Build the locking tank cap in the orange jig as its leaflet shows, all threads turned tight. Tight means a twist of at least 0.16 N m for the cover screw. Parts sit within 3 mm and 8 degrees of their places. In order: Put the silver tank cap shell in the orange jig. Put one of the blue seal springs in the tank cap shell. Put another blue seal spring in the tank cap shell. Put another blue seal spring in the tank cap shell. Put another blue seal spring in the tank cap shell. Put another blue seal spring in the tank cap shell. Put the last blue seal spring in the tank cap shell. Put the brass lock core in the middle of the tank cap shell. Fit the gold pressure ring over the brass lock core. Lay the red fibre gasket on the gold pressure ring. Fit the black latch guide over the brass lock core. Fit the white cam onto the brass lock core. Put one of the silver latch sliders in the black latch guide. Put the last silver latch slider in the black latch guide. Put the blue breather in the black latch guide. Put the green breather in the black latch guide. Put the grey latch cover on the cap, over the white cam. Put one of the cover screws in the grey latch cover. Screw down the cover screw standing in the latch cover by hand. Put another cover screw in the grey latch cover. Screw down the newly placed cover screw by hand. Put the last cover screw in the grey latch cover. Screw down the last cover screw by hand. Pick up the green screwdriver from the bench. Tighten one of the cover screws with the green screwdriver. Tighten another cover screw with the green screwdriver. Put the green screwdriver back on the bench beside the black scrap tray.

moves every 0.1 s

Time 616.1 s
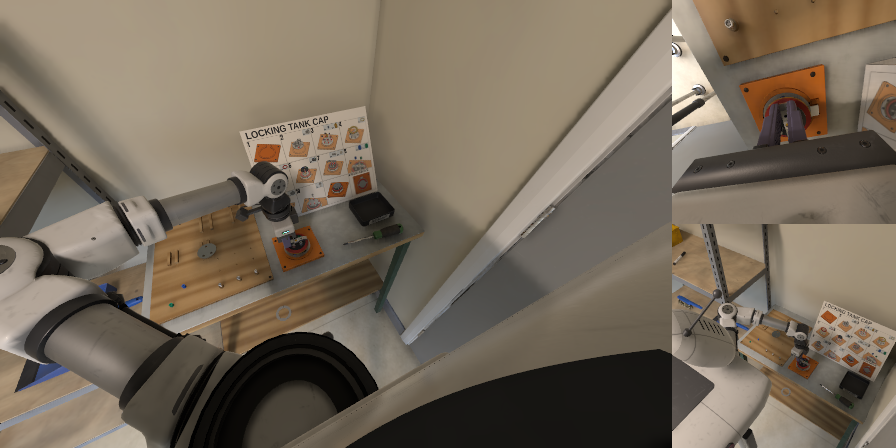C550 R463636345500600499459501591010e408558276

R500502500
hold
hold
R500500500500500500510
R500500500500500500504
hold
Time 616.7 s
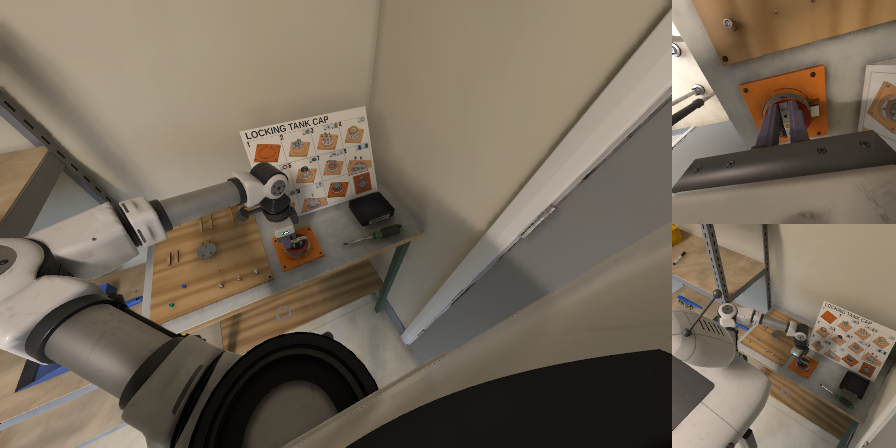C550 R463636345500600499459501591020e408558275

hold
hold
hold
hold
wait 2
R497494499
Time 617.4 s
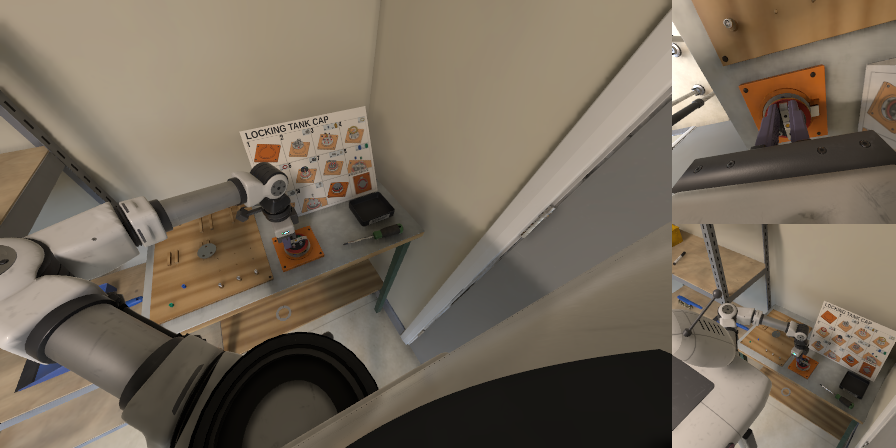C550 R463636345500600499459501591014e408558276

R492487497500502500500
R479486491500504500500
R467490485500507500506
R457495481500509500500
R453498480500509500500
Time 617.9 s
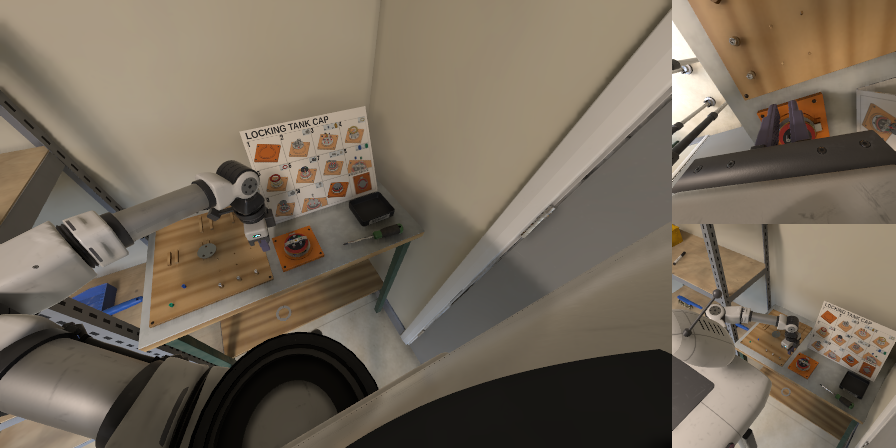C550 R447631338500600500469500595015e405556262

R452500479500509500500
R451500479500510500500
R451500479500510501500
R451500479500509501500
R452500479500509500500e500507467
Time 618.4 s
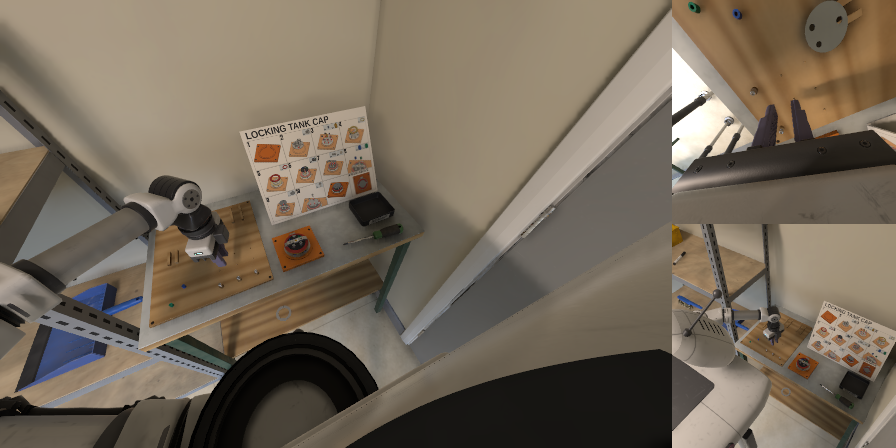C550 R421631327500600500486500599020e404557241

R452500479500510500500e501508470
R452501479500510500500
R454504479500509501500
R461511483500508501500
R469517487500506500500
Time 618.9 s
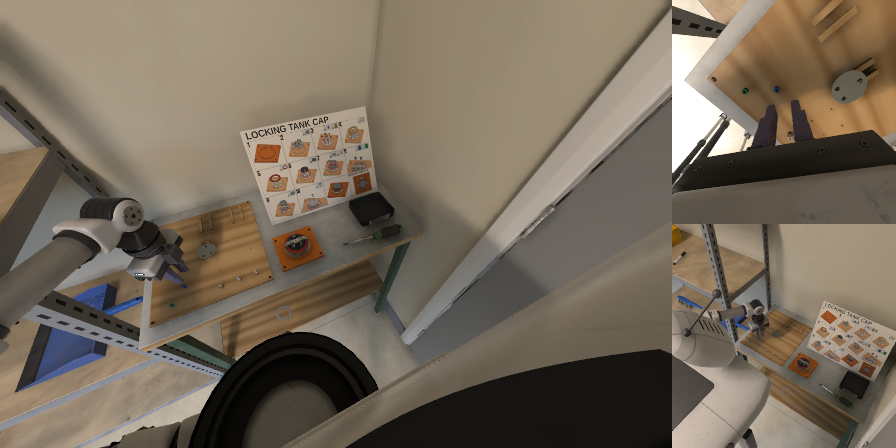C550 R398634317500600500503500600020e405561228

R482519492500504500500
R494516497
R500509500
hold
hold
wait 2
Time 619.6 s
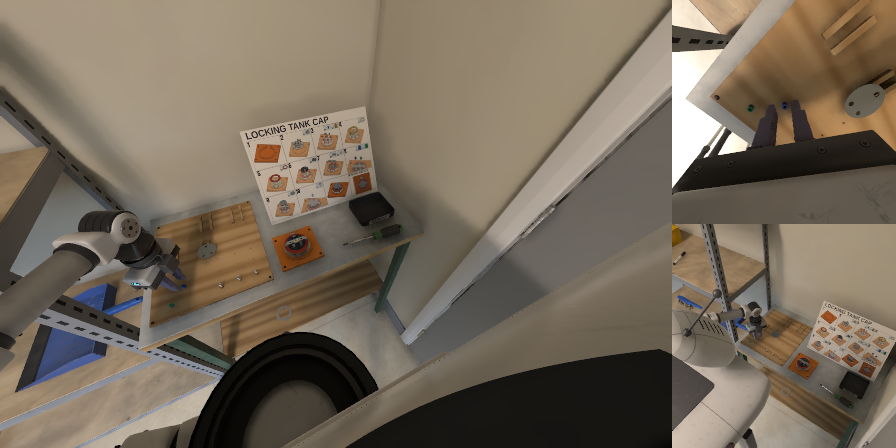C550 R395639315500600500505500600020e404565227

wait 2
R500504500
R500509500
R500510500
R500508500
hold
